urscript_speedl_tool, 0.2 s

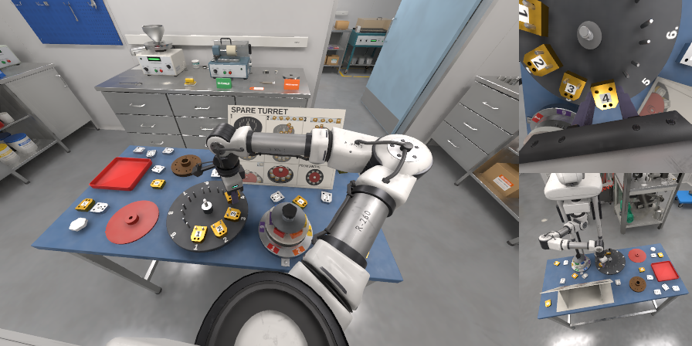R -91 477 358, -1 100 0, -42 0 91, 38. Base. Head 8 46. Camera 551, 0 72 69, 100 0 0

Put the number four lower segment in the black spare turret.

speedl(in_tool([0.000, 0.001, 0.024, 0.00, 0.00, 0.00]), a=5)
rq_move(190)
set_base([0.000, 0.000, 0.00])
set_head([0.00, 0.00])
